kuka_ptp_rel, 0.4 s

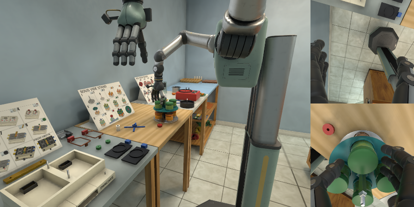R joints 111 38 -130 110 -60 6 -156, 495 -227 153, 1 -1 -100, 70 -71 1, 68, tips 0 -43 145, 23 42 147, 0 43 147, -23 42 147. L joints 8 137 6 119 -76 47 -145, 367 424 461, 0 0 -100, 0 -100 0, 126, tips 0 76 145, 23 -74 147, 0 -74 147, -23 -74 147. Torso joints 860. Base. Camera 149 901 466, 30 -91 -27, -95 -31 -2

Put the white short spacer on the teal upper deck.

R: PTP_REL {A1 0.43, A2 -2.34, A3 3.94, A4 -3.88, A5 -2.93, A6 4.25, A7 11.31}
R: GRIP(65.1)
R: SET_middle({middle_x 0.0, middle_y -1.1, middle_z 0.0})
L: PTP_REL {A1 -0.19, A2 0.02, A3 0.01, A4 -0.15, A5 0.06, A6 -0.02, A7 -0.05}
